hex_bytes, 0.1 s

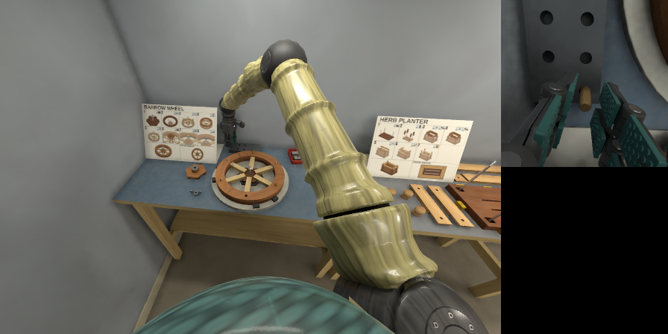R -115 603 857, 0 100 0, -37 0 -93, 26. Base. Head -24 43. Camera 645, 0 68 73, 100 0 0

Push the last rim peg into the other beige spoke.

800800800800800800FFF800800800800800
